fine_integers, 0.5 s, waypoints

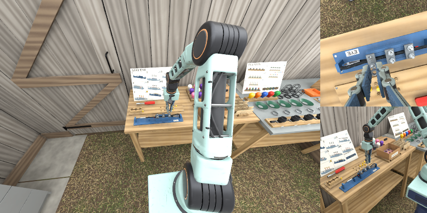R 527 -6 121, 2 0 -100, 0 100 0, 12. Base. Camera -2 126 726, 68 -8 -73, -12 -99 0
52713,-595,12146,66,31181,28,1221,0,0,0

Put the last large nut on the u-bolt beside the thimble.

52500,-780,10682,189,31332,26,0,1,1,1
